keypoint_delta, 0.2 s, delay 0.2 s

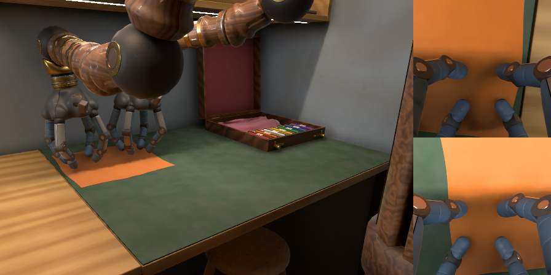R -194 297 908, -4 99 -12, -99 -2 12, 60, tips 0 -39 179, 39 0 179, 0 40 179, -39 0 179. L -317 297 810, 13 99 1, -12 3 -99, 59, tips 0 39 179, 40 0 179, 0 -40 179, -40 0 179. Base. Camera 324, 1 28 96, 100 -3 0

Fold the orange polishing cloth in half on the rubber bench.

R499502500500500501500500501t500501500i499500500m500499500r500500500 L500502500500500495501500504t500499500i500500500m500500500r500500500 B500500500
